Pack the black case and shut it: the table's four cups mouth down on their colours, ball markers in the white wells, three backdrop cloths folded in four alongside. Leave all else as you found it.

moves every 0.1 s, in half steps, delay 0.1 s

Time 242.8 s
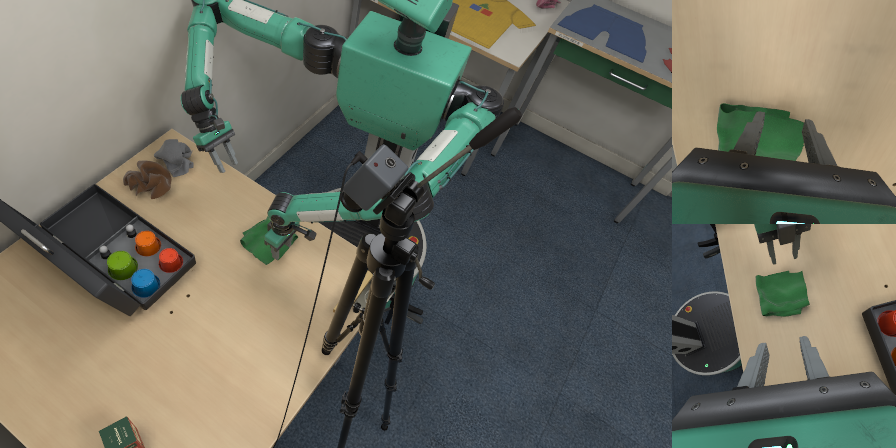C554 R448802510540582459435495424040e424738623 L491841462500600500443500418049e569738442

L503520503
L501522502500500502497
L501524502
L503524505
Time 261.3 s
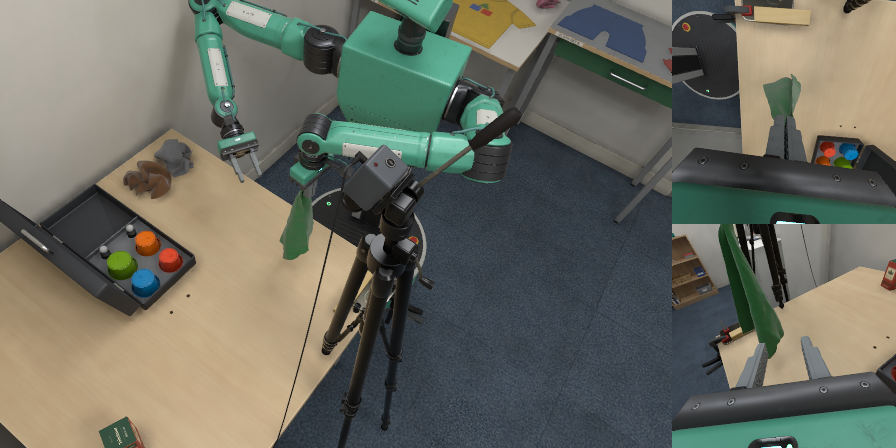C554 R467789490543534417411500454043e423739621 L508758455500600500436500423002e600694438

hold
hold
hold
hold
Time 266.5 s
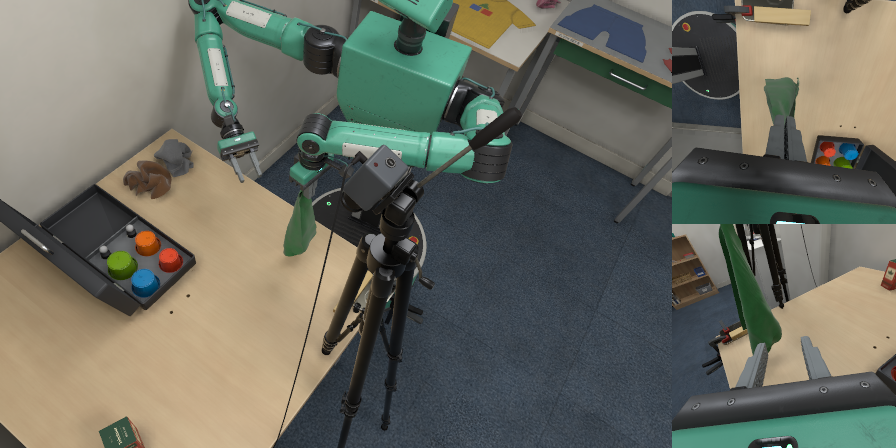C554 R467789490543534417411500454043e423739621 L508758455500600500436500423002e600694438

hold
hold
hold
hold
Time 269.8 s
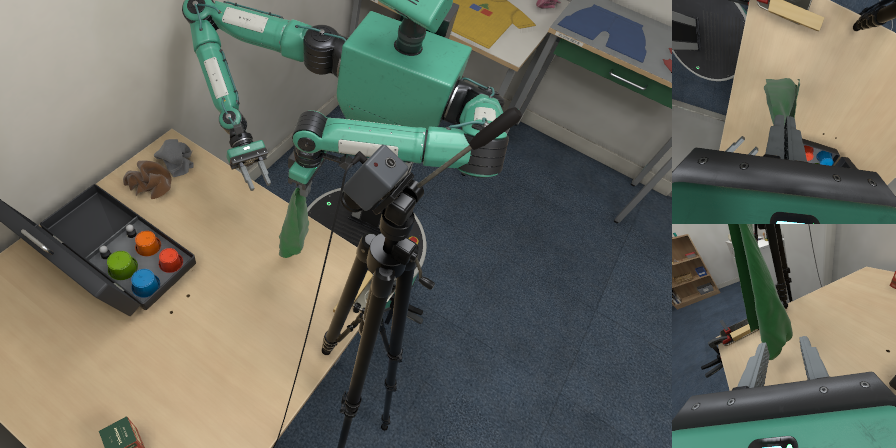C554 R475794486544533417412500453040e419741611 L505756455500600500462500408002e597691441

R525514490 L496492501500476502500
R527512492498500500500 L496492501500476502500
R527512492498498500497 L496492501500476500500
R527514492 L493492502498476500500
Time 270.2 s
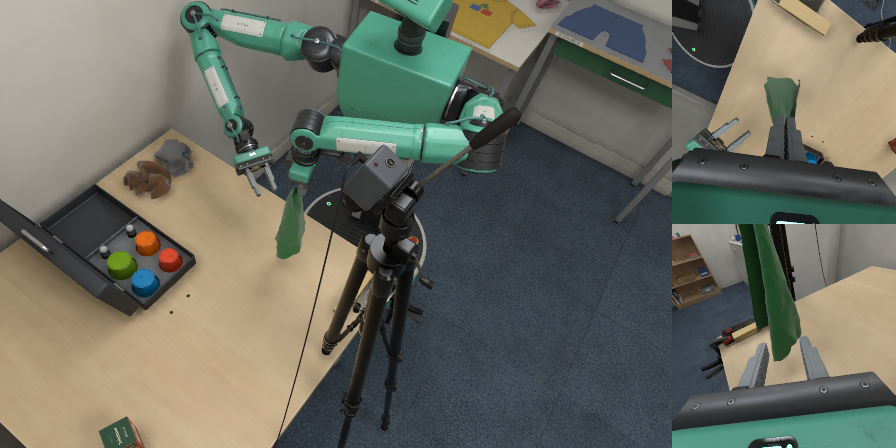C554 R480797484545532417412500452040e418748608 L503755454499600500479500402002e596689442

R523514491 L494494500498476500500
R525514492e501540488 L494494500500476500500e489490512
R525512492498498500500e503540488 L496492501500476500500
R527512492e503538486 L496492501500478500500
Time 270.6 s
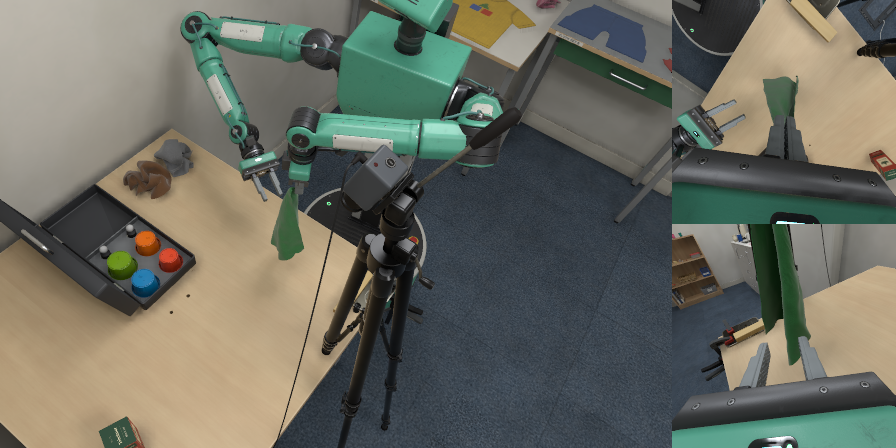C554 R484801482546532417413500451037e418755605 L501754454500600500496500400002e594687445

R520510493 L496492501500482500500
R516508496 L498494500500486500500
R511504499 L500496500500492502500
hold
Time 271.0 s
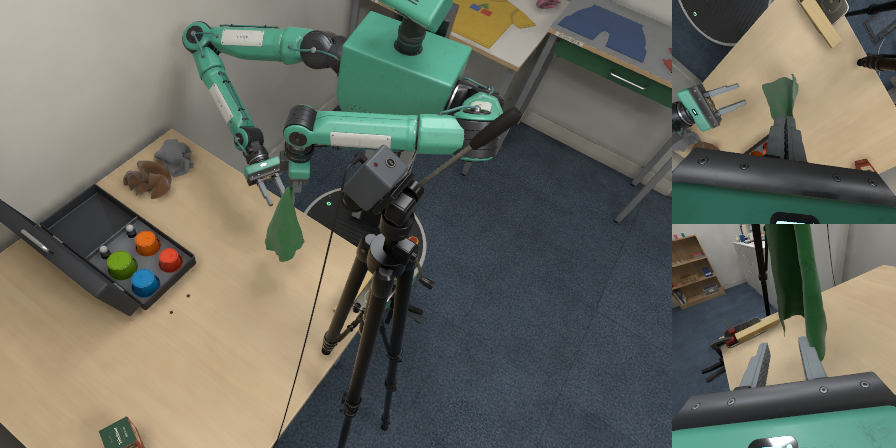C554 R488803480547531417413500450037e419760604 L500753454500600500508500400002e593686446

hold
L504498501500500500500
hold
hold
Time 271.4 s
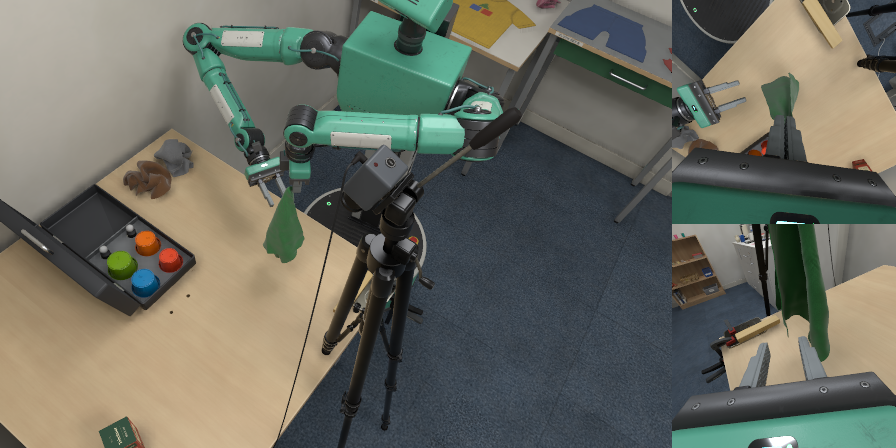C554 R488803480547531417413500450037e419760604 L500753454499600500508500400002e593686446

hold
hold
hold
hold
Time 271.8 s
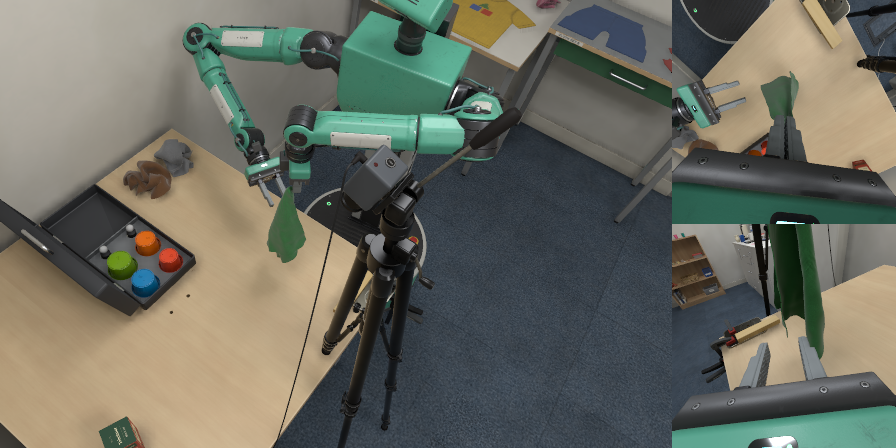C554 R488803480547531417413500450037e419760604 L500753454500600500508500400002e593686446

hold
hold
hold
hold
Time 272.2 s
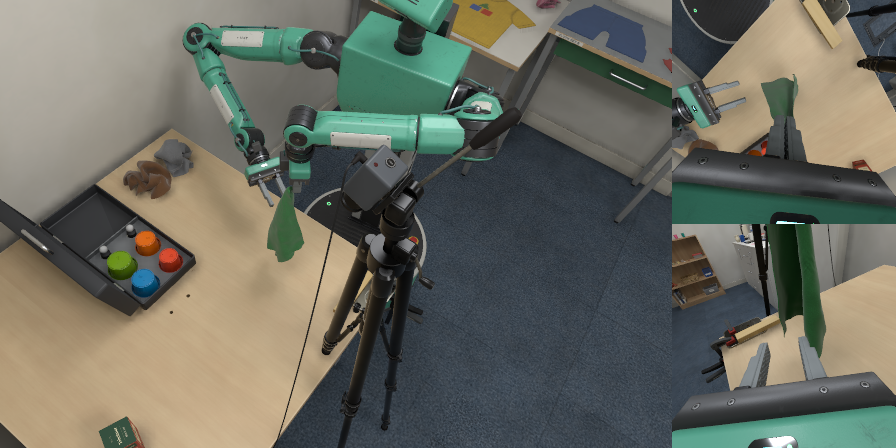C554 R488803480547531417413500450037e419760604 L500753454500600500508500400002e593686446

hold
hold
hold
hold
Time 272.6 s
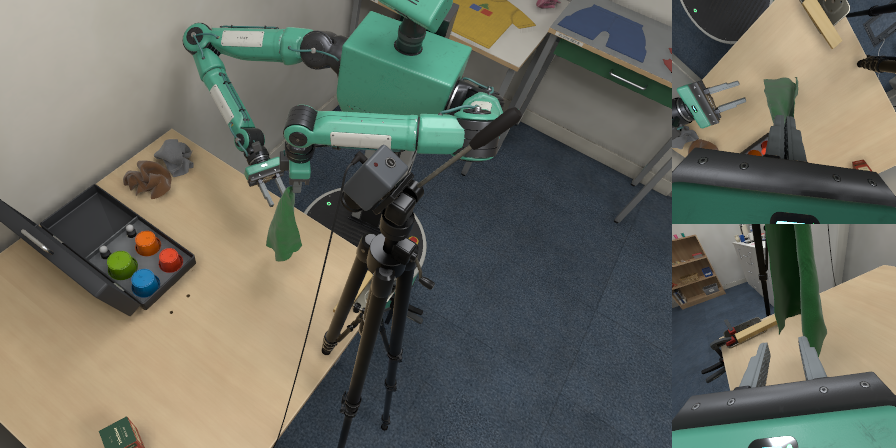C554 R488803480547531417413500450037e419760604 L500753454500600500508500400002e593686446

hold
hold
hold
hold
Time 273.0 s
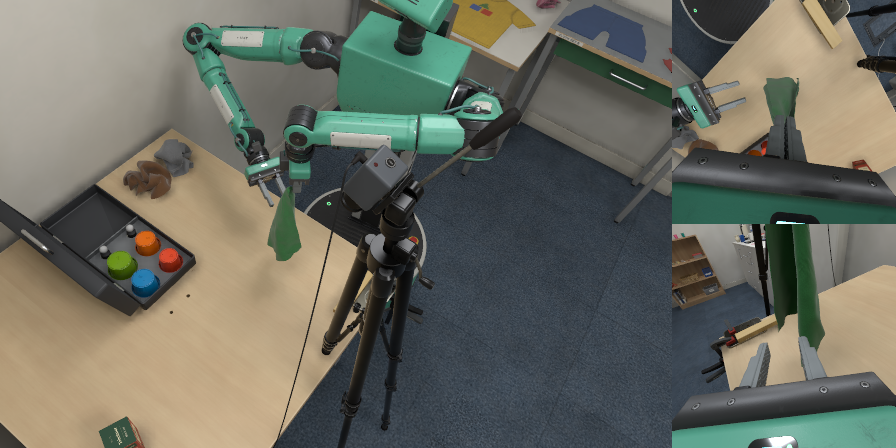C554 R488803480547531417413500450037e419760604 L500753454500600500508500400002e593686446

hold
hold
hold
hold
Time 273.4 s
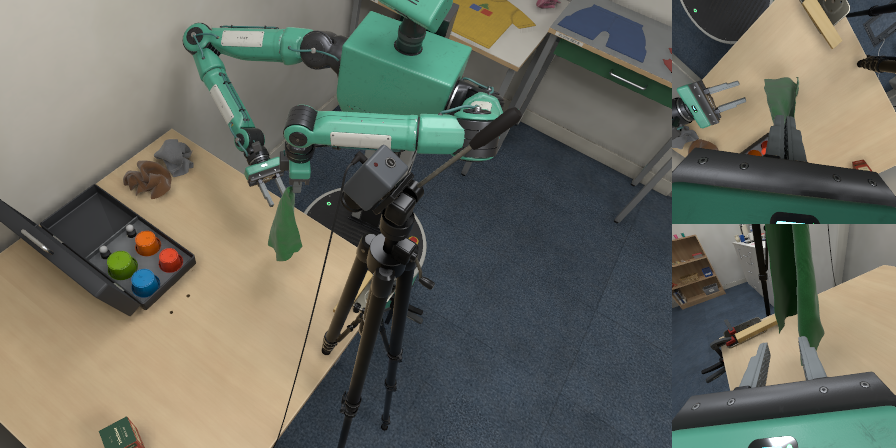C554 R488803480547531417413500450037e419760604 L500753454500600500508500400002e593686446

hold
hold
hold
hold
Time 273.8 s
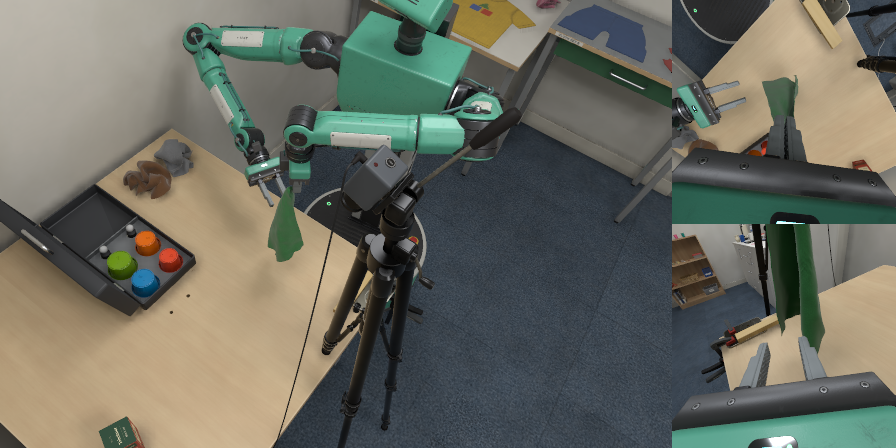C554 R488803480547531417413500450037e419760604 L500753454500600500508500400002e593686446

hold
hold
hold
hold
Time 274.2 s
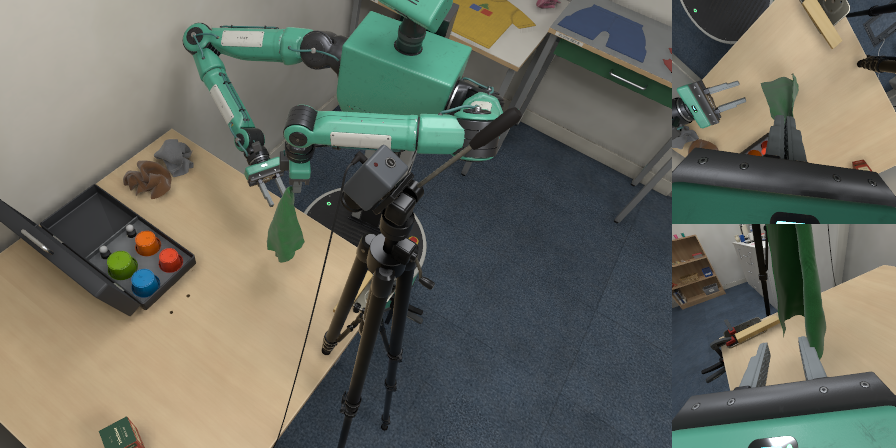C554 R488803480547531417413500450037e419760604 L500753454500600500508500400002e593686446

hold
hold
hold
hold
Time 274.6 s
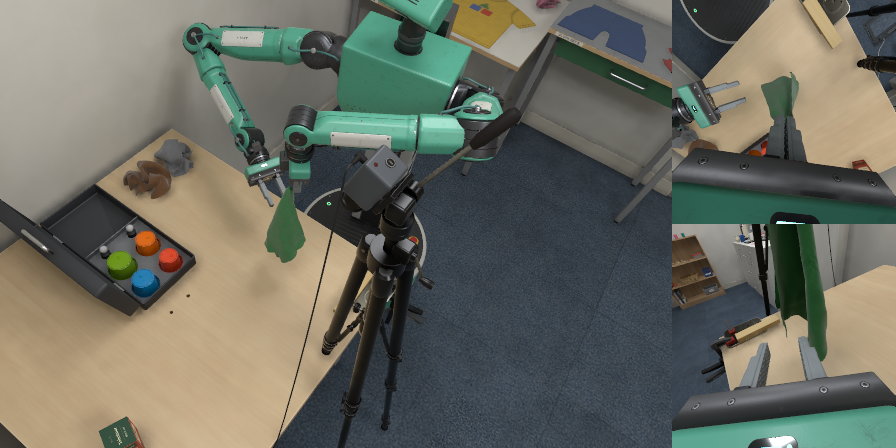C554 R488803480547531417413500450037e419760604 L500753454500600500508500400002e593686446

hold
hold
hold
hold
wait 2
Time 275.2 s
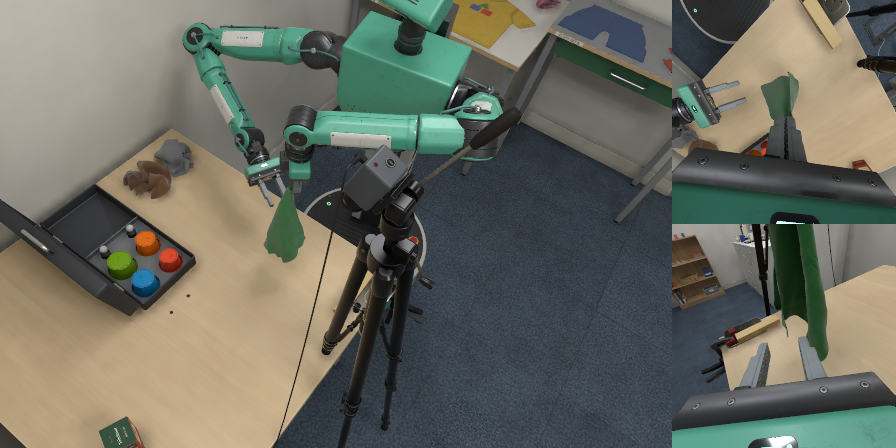C554 R488803480547531417413500450037e419760604 L500753454500600500508500400002e593686446

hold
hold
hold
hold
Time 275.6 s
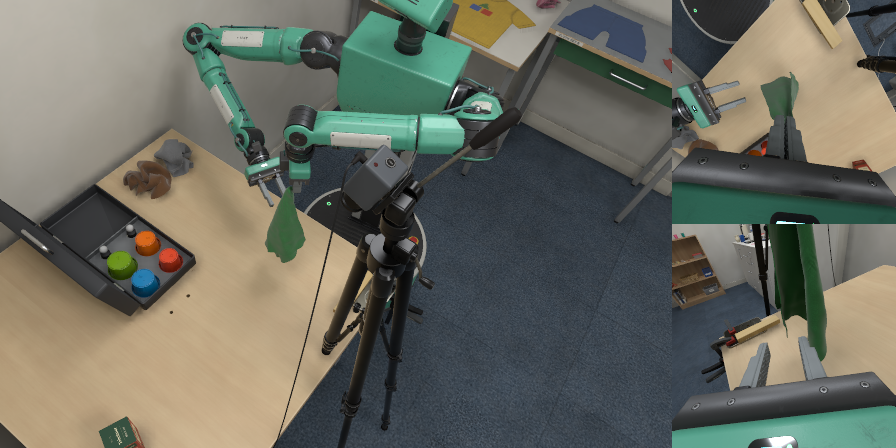C554 R488803480547531417413500450037e419760604 L500753454500600500508500400002e593686446

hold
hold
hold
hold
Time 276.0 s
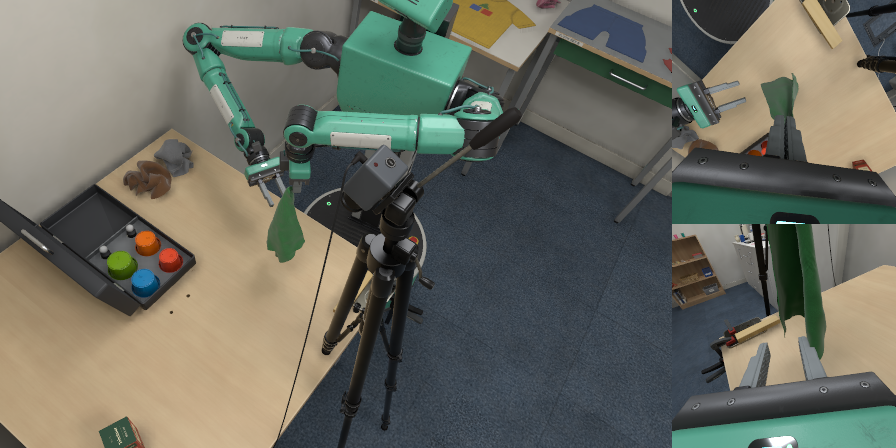C554 R488803480547531417413500450037e419760604 L500753454500600500508500400002e593686446

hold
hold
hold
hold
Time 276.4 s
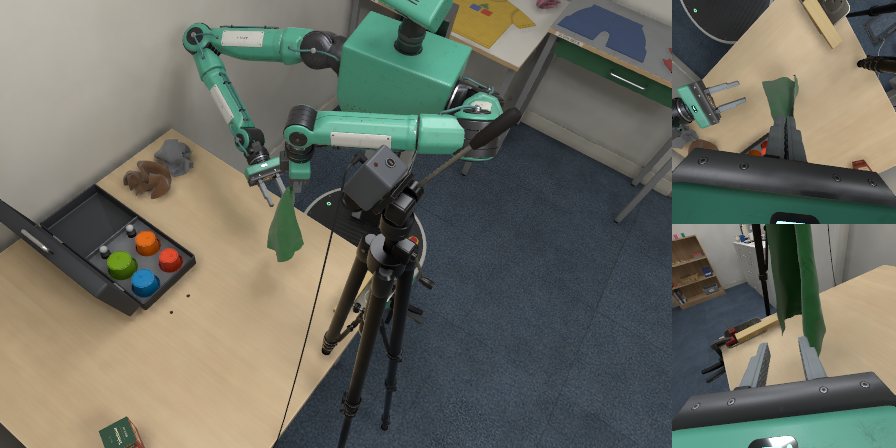C554 R488803480547531417413500450037e419760604 L500753454500600500508500400002e593686446

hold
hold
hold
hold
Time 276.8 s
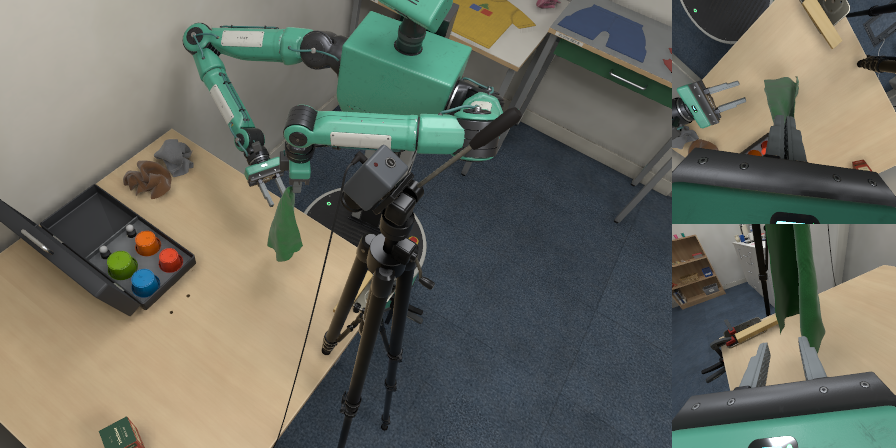C554 R488803480547531417413500450037e419760604 L500753454500600500508500400002e593686446

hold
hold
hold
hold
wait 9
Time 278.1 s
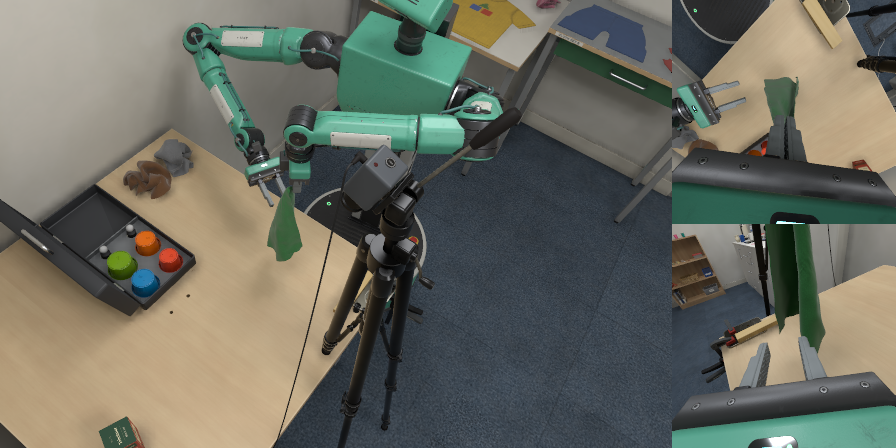C554 R488803480547531417413500450037e419760604 L500753454500600500508500400002e593686446

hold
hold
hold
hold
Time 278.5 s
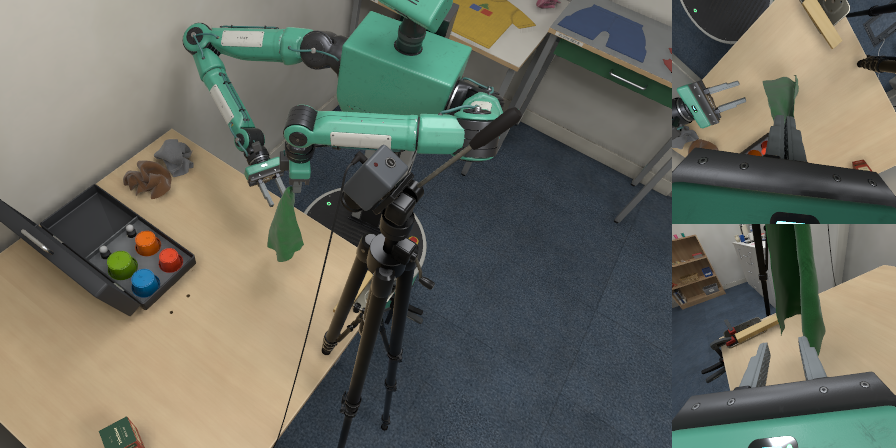C554 R488803480547531417413500450037e419760604 L500753454500600500508500400002e593686446

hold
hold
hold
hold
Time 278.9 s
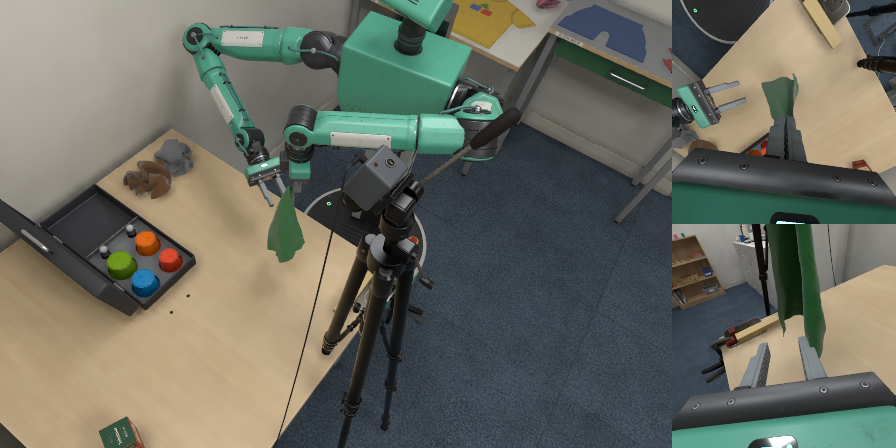C554 R488803480547531417413500450037e419760604 L500753454500600500508500400002e593686446

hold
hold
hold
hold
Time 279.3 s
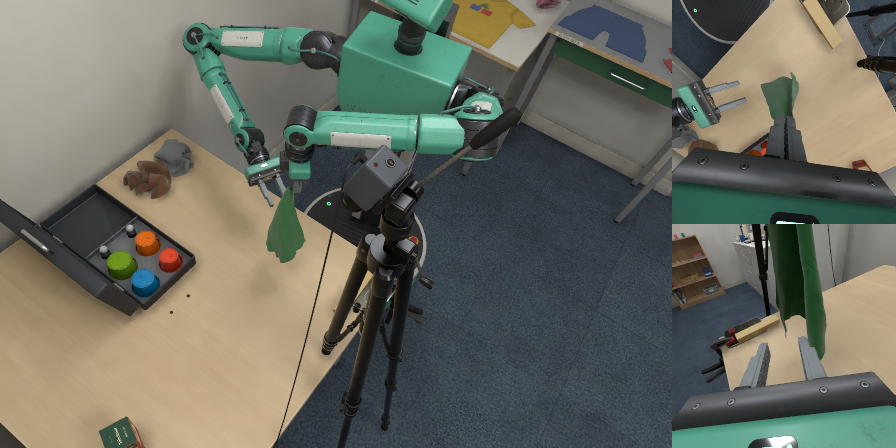C554 R488803480547531417413500450037e419760604 L500753454500600500508500400002e593686446

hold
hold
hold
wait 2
R507502496
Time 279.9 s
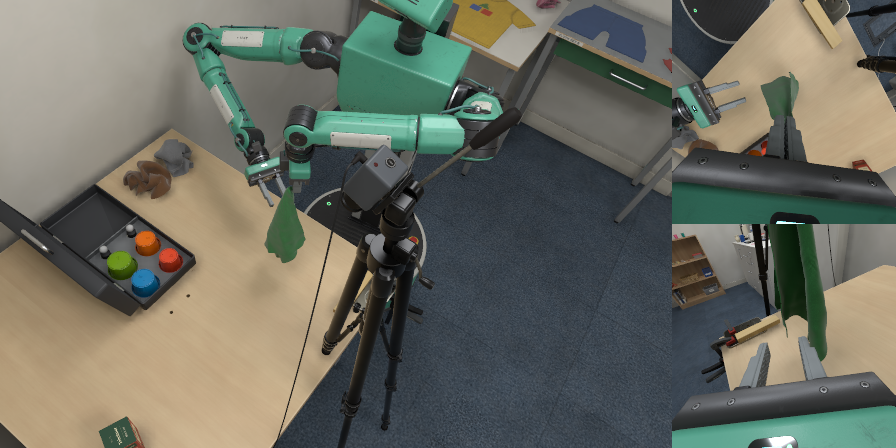C554 R488803480547531417413500450037e419760604 L500753454500600500508500400002e593686446

R513504489
R517508480
R521510474500498500497
R523512475
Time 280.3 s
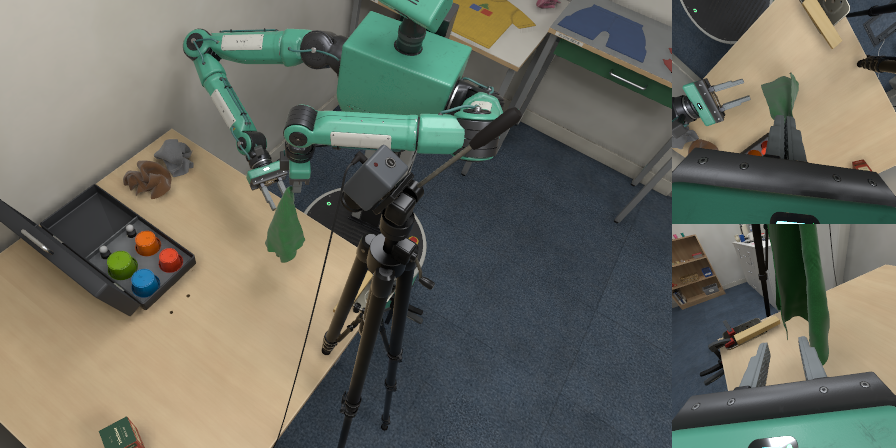C554 R491805476548531418413500450034e419765599 L500753454500600500508500400002e593686446

R523510475
R523510475
R521510472
R521510472
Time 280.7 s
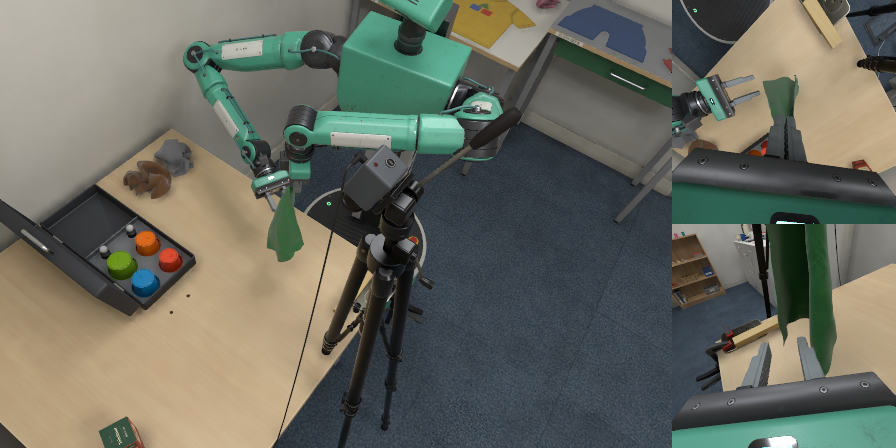C554 R495807470548531418414500450034e420772593 L500753454500600500508500400002e593686446

R521512472
R523512475
R523510475
R517508480500500500500
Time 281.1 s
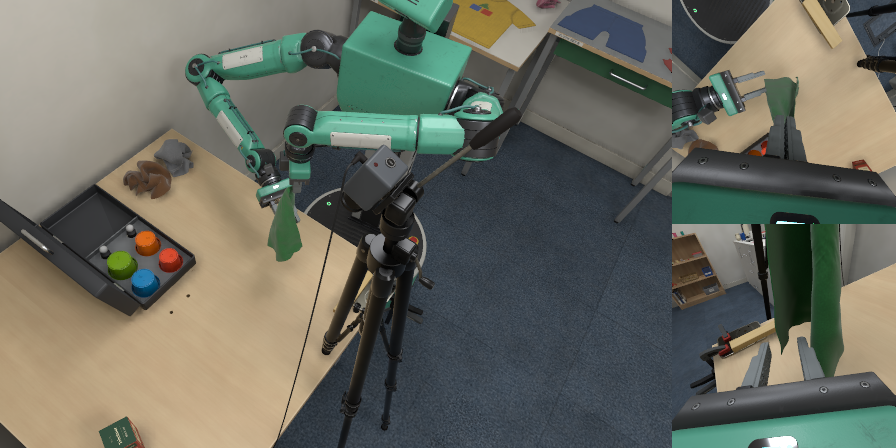C554 R499810464548531418414500450034e422778586 L500753454500600500508500400002e593686446

R514506485
R510502492
hold
hold
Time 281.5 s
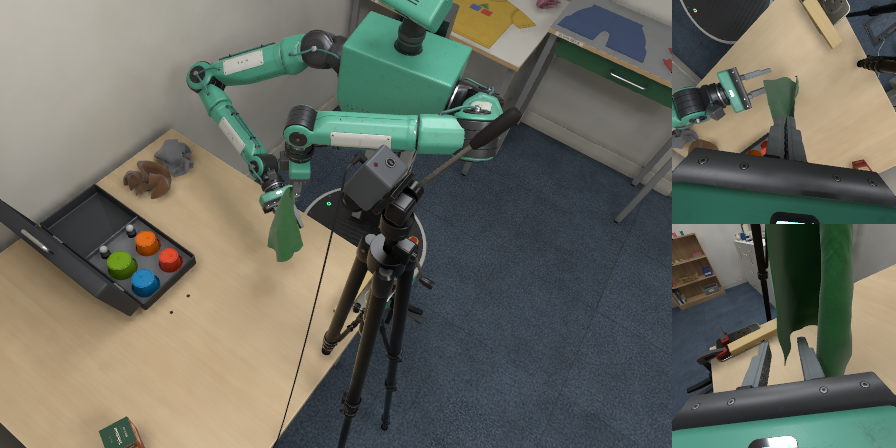C554 R501811462548531418414500449034e423781584 L500753454500600500508500400002e593686446

hold
hold
hold
hold
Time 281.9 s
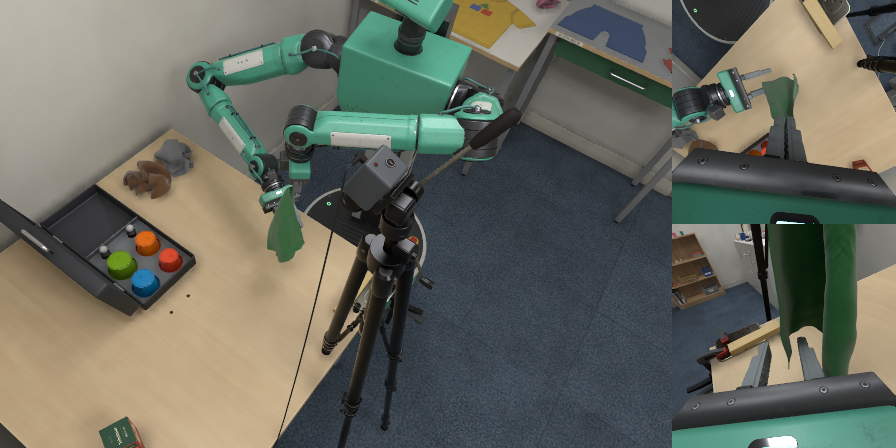C554 R500811462548531418414500450034e423781584 L500753454500600500508500400002e593686446

hold
R502498500500500500466
hold
hold
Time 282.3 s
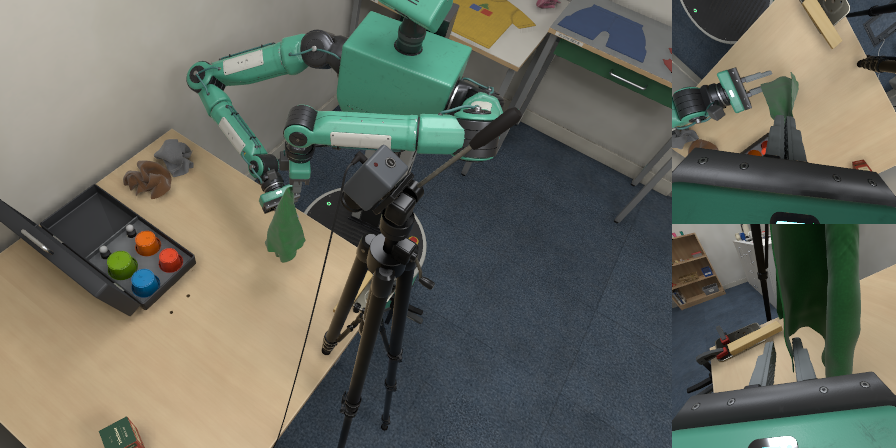C554 R500811462548531418414500450002e423781584 L500753454500600500508500400002e593686446

hold
hold
hold
hold
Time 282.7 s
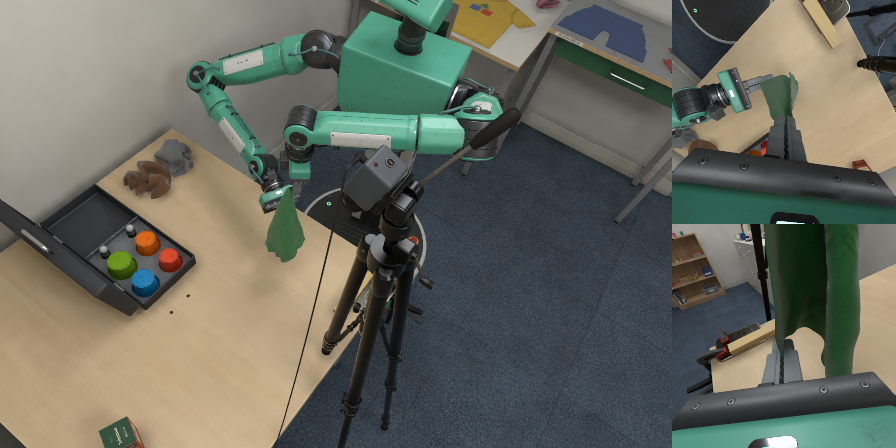C554 R500811462548531418414500450002e423781584 L500753454500600500508500400002e593686446

hold
hold
hold
hold
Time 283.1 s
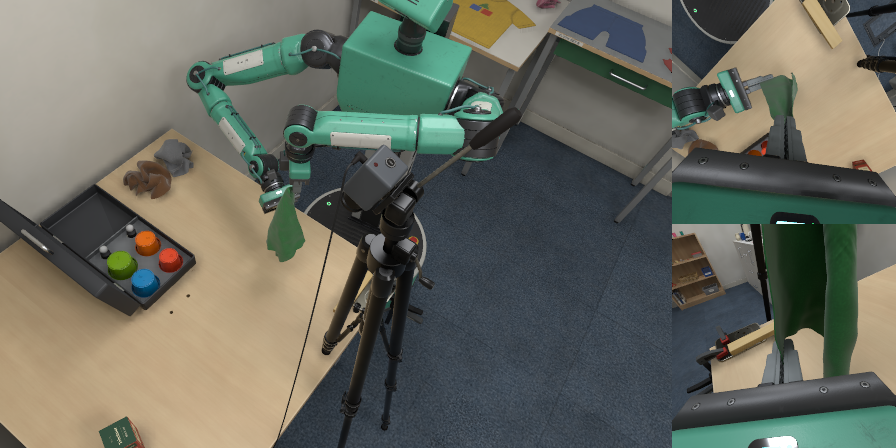C554 R500811462548531418414500450002e423781584 L500753454500600500508500400002e593686446

hold
hold
hold
hold
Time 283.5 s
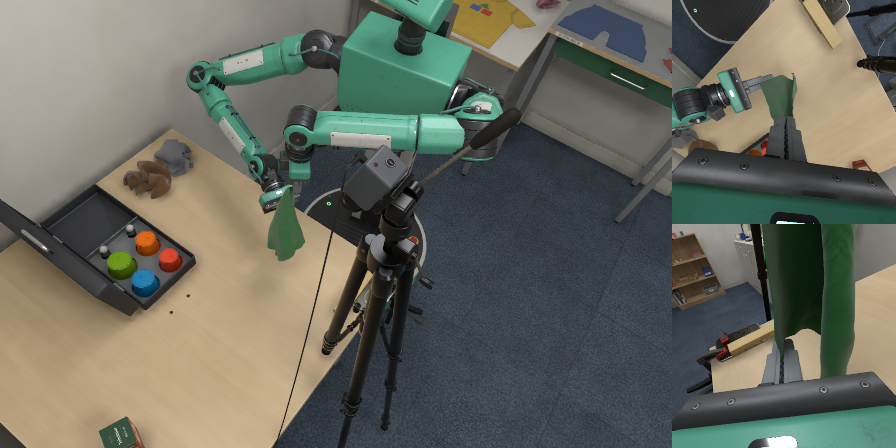C554 R500811462548531418414500450002e423781584 L500753454500600500508500400002e593686446

hold
R500496506498492500500 L505502503500502500500
R493494513498484500500 L507504504500506500500
R486494515498480500500 L510506502500508500500
R486492515499480498500 L510506500500506500500
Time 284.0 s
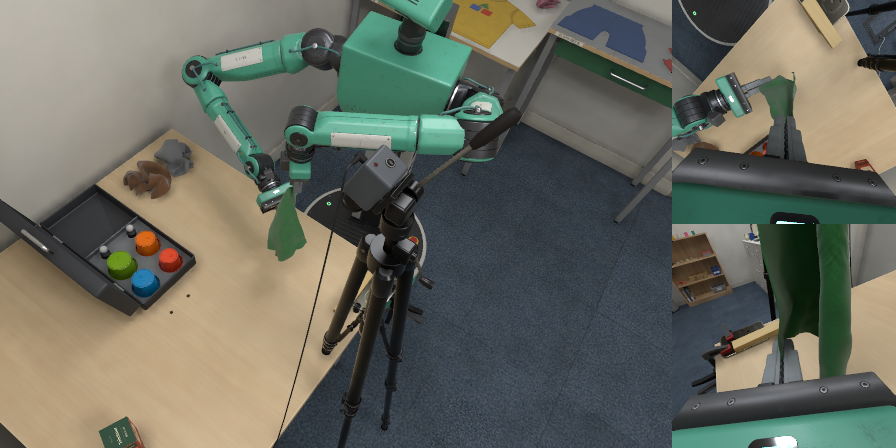C554 R499810464555530422419500442002e418770581 L501754455500600500505500400002e593686445

R486492515499480498500 L510506502500506500500
R482490516498478500500e479402462 L512508503500508500500
R479488519498472500500 L513510505500512500500
R479488526499468498500 L514512503500512500500
